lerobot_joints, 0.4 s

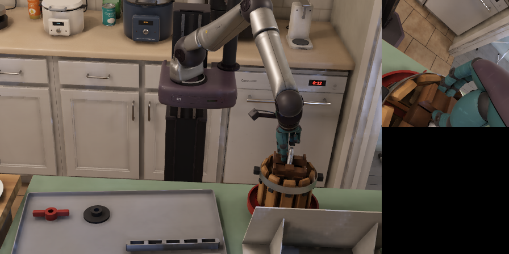R joints -48 49 -28 77 -139 -83 14, 455 308 1072, 19 12 -97, -98 12 -17, 23, tips 15 27 124, 24 65 126, 6 65 125, -10 42 56, -22 42 51. Torso joints 830. Base. Camera 1898 -13 2005, -86 2 -50, -1 100 5
{"j1.pos": -48.2, "j2.pos": 49.4, "j3.pos": -28.1, "j4.pos": 76.8, "j5.pos": -138.8, "j6.pos": -83.0, "j7.pos": 14.1, "grip.pos": 24, "thumb_x.pos": 15.2, "thumb_y.pos": 27.4, "thumb_z.pos": 124.1, "index_x.pos": 24.4, "index_y.pos": 64.8, "index_z.pos": 125.6, "middle_x.pos": 6.3, "middle_y.pos": 65.2, "middle_z.pos": 125.2, "ring_x.pos": -10.1, "ring_y.pos": 42.4, "ring_z.pos": 56.0, "little_x.pos": -22.1, "little_y.pos": 41.6, "little_z.pos": 50.8, "t1.pos": 830.0, "forward.pos": 0.0, "left.pos": 0.0, "turn_left.pos": 0.0}

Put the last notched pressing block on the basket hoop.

{"j1.pos": -42.9, "j2.pos": 54.9, "j3.pos": -25.5, "j4.pos": 68.9, "j5.pos": -136.7, "j6.pos": -93.0, "j7.pos": 14.9, "grip.pos": 8, "thumb_x.pos": 17.1, "thumb_y.pos": 49.7, "thumb_z.pos": 116.9, "index_x.pos": 22.2, "index_y.pos": 53.1, "index_z.pos": 121.7, "middle_x.pos": 6.1, "middle_y.pos": 55.6, "middle_z.pos": 120.7, "ring_x.pos": -10.6, "ring_y.pos": 41.9, "ring_z.pos": 56.7, "little_x.pos": -21.5, "little_y.pos": 41.7, "little_z.pos": 51.4, "t1.pos": 830.0, "forward.pos": 0.0, "left.pos": 0.0, "turn_left.pos": 0.0}
